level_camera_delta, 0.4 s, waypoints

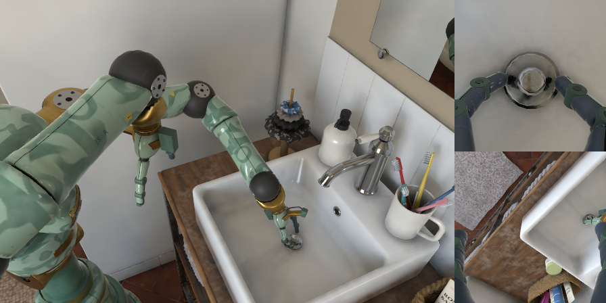R -107 426 380, 0 100 0, 36 0 93, 83, tips 0 -50 96, 0 49 97. L 161 794 509, 46 87 -20, -40 0 -92, 32, tips 0 22 96, 0 -21 97. Camera 817, 0 70 71, 100 0 0

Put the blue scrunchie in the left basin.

R500500500500500500500 L499483502500499500525t500515500i500484500
